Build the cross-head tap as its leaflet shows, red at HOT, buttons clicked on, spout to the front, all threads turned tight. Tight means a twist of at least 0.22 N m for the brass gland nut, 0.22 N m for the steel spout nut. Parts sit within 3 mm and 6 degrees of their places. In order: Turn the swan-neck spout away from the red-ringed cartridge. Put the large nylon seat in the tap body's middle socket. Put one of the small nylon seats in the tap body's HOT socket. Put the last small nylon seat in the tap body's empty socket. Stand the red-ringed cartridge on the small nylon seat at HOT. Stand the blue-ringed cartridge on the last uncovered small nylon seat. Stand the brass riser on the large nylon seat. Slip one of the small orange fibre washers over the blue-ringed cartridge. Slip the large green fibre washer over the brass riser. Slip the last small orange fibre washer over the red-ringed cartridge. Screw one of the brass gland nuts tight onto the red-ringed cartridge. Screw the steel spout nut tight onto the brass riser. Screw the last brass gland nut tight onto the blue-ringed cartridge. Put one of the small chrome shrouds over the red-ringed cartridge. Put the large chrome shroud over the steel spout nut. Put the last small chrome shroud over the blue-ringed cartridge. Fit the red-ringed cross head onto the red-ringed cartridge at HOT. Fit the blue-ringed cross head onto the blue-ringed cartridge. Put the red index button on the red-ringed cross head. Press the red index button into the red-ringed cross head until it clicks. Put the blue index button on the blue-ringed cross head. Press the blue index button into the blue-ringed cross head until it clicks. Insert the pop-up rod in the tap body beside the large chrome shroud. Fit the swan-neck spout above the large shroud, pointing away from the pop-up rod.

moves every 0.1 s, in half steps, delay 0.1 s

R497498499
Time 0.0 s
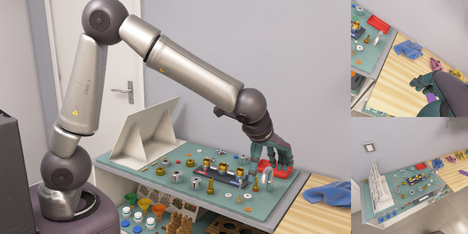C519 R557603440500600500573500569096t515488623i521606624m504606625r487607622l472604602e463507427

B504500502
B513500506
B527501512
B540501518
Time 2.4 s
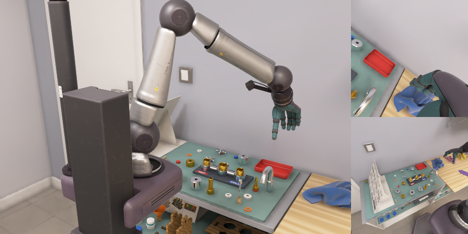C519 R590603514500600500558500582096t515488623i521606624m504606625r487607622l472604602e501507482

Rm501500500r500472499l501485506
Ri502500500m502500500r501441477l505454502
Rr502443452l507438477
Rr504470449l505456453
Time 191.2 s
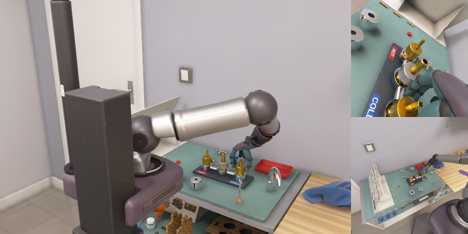C519 R568661562502600500425501567050t515514624i524579625m506579625r490540566l478539560e559569472

R493500499497360504500t500504500i500496500m500497500
R494500501496360502500t500505500i500495500m500495500
R494498501496362502500t500505500i500495500e476530628
R492500502496394502500t500504500i500495500m500501500
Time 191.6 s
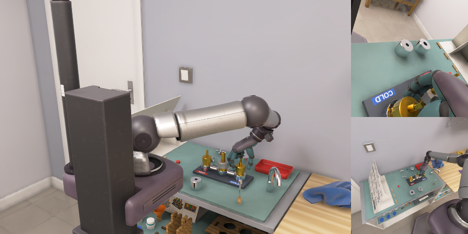C519 R568661562501600501400501495043t515518624i524576625m506576625r490540566l478539560e559577490

R493498499t500504500i499500500m500501500
Rt500504500
R496500497498492501500t500504500i500501500
Rt500503499i500497499m500498499
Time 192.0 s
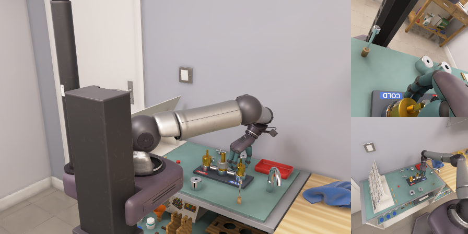C519 R568661562500600500409500460040t515521625i523575626m506577625r490540566l478539560e556580501

R496500500t501516496i499490498m500492498r500500498l501500498
Rt502528491i499485497m500486496r500500497l501500497
R496498500500516500500t503533489i499484496m500486496r500500497
R497500499500558500500t503533489i498483496m500486496r500500497l501500497
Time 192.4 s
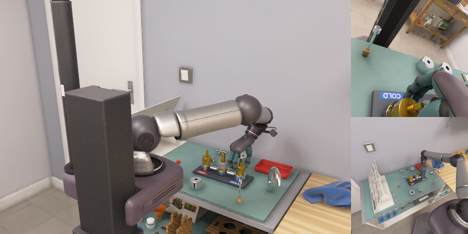C519 R568661562500600500409500459034t515523624i524572625m506573624r490540563l479539557e556580502

R497500499502600499500r500500497
R497500499502628499500t503533488r500500497l500500498
R497500499503638501500r500500497l500500498
R497500499501642502500e508462369
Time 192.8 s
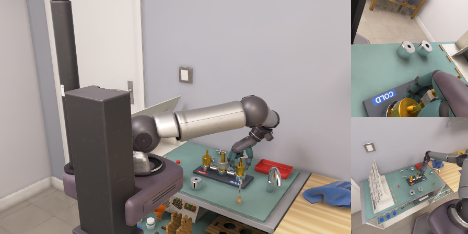C519 R568661562501600499401501510033t515523624i524571625m506573624r490540560l479539554e559578492

R498500501503642501500r500501498l500501498
R498498501502642499500
R498498501502642499500
R498500501502642499500t503533488r499501499l500501499
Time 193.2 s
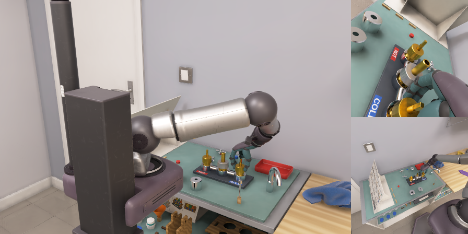C519 R567661561500600499438501579033t515523624i524571625m506572624r490541558l479540552e559570472

R496500502502640499500
R496502502502638499500
R498502501502634499500t504533488r500501499l500501499
R500500500501624497500
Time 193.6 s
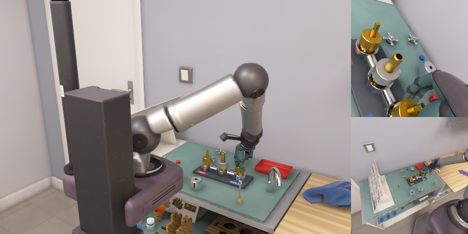C519 R567662562499600499512501599033t514523624i524571625m506572624r490541557l478541551e551549473

R502500499501614497500
R502500499498604496500
R502500499498594496500e368466676
R502500499496588497500
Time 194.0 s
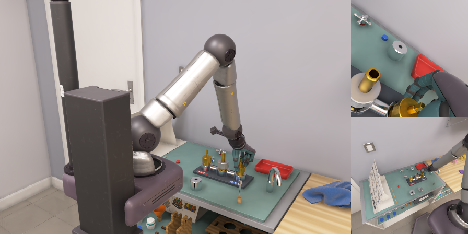C519 R567662562498600500570501572033t515523624i524571625m506572624r490542556l478542551e533532502

R501500497496580497500
R502500499498566496500
R501500497499552498500
R500502496497542499500
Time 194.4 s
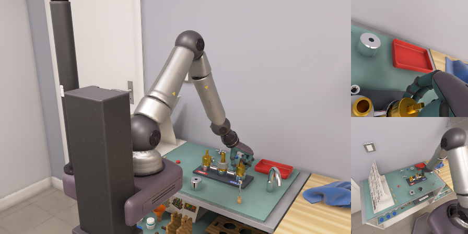C519 R567661562500600500594500535033t516523624i524572625m506572624r490542556l478542551e511530527

R500504496498538501500
R501504497497536499500
R500502500499536498500
R501500502499534498500
